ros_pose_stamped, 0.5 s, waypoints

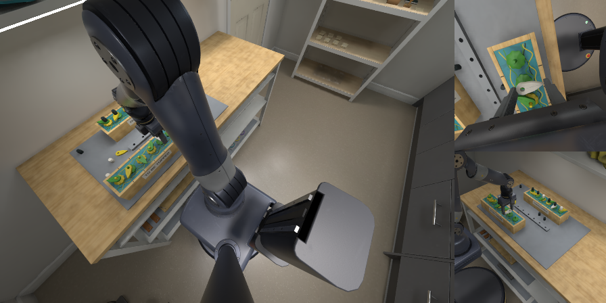R 422 -28 130, 0 0 -100, -100 0 0, 56. Base. Camera -23 101 674, 27 -39 -88, -82 -57 0
pose: {position: {x: 0.4219, y: -0.0281, z: 0.1297}, orientation: {x: -0.706, y: 0.708, z: 0.000, w: 0.001}}
gripper: {position: 0.0561}
base: {forward: 0.0000, left: 0.0000, turn_left: 0.000}

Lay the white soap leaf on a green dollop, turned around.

pose: {position: {x: 0.4221, y: -0.0281, z: 0.1184}, orientation: {x: -0.706, y: 0.708, z: -0.001, w: 0.001}}
gripper: {position: 0.0516}
base: {forward: -0.0001, left: 0.0000, turn_left: 0.000}
